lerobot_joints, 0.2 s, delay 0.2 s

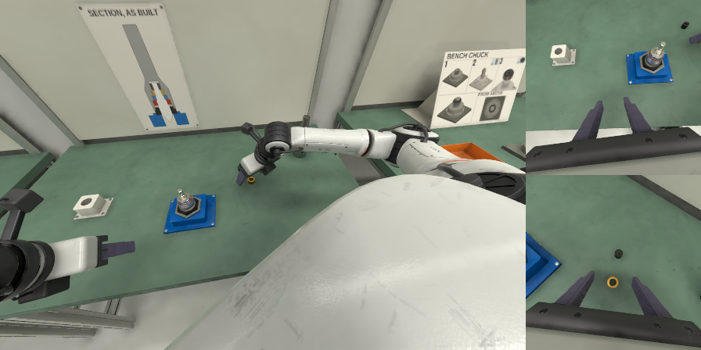R joints 40 64 -51 120 -132 75 51, 491 -303 832, 47 0 -88, -1 -100 0, 88. L joints 57 40 -58 126 -127 93 46, 455 104 901, 41 -21 -89, -44 -90 0, 49. Torso joints 332. Base. Camera 130 -52 1301, 52 -45 -73, -65 -76 0
{"right_j1.pos": 40.3, "right_j2.pos": 64.3, "right_j3.pos": -51.1, "right_j4.pos": 120.1, "right_j5.pos": -132.0, "right_j6.pos": 74.6, "right_j7.pos": 50.8, "right_grip.pos": 69, "left_j1.pos": 56.6, "left_j2.pos": 39.6, "left_j3.pos": -58.3, "left_j4.pos": 126.0, "left_j5.pos": -126.6, "left_j6.pos": 92.6, "left_j7.pos": 45.7, "left_grip.pos": 38, "t1.pos": 332.2, "forward.pos": 0.0, "left.pos": 0.0, "turn_left.pos": 0.0}

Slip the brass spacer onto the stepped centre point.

{"right_j1.pos": 38.9, "right_j2.pos": 64.0, "right_j3.pos": -51.7, "right_j4.pos": 119.3, "right_j5.pos": -133.6, "right_j6.pos": 73.0, "right_j7.pos": 51.1, "right_grip.pos": 38, "left_j1.pos": 56.6, "left_j2.pos": 39.6, "left_j3.pos": -58.3, "left_j4.pos": 126.0, "left_j5.pos": -126.6, "left_j6.pos": 92.6, "left_j7.pos": 45.7, "left_grip.pos": 38, "t1.pos": 332.2, "forward.pos": 0.1, "left.pos": -0.1, "turn_left.pos": 0.0}
